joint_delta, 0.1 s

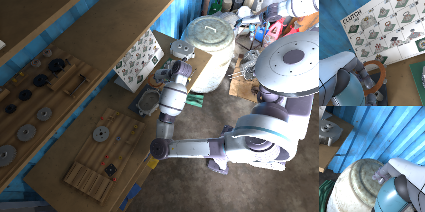R joints 62 140 -78 133 66 -11 48, 299 -654 152, -1 0 -100, 94 -35 0, 119, tips 21 -14 152, 30 130 154, 6 130 155. L joints 82 21 -60 120 24 -114 77, 656 -37 129, 4 -1 -100, -98 -20 -3, 6, tips 23 -38 134, 27 -73 135, 9 -56 78. Torso joints 447. Base. Camera 324 556 1185, 23 -37 -90, -89 -44 -5

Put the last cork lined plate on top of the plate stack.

R500500499500500501500500t500500500 L510457477481502533472495t501491496i501508496m500500500 B500500500
